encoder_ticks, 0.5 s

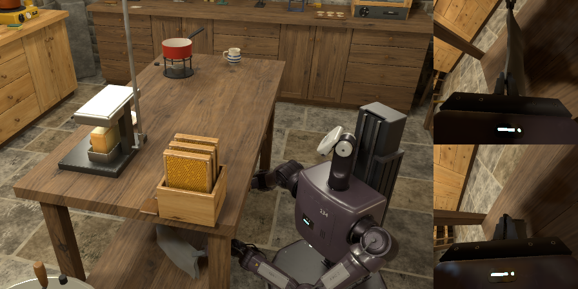R joints -20 46 25 101 -25 -44 -55, 508 -591 386, 66 -44 -61, -73 -14 -67, 4. L joints 46 -8 -87 73 2 -39 4, 471 -330 371, 57 -67 -48, -72 -14 -68, 5. Torso joints 215. Camera 1003 752 1681, -43 -73 -53, -86 51 0
1823,2570,2333,3192,1769,1548,1426,4,2572,1953,1055,2875,2075,1606,2094,5,215

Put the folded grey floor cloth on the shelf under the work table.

1699,2535,2358,3202,1839,1595,1388,6,2513,1940,990,2850,2137,1632,2094,0,215
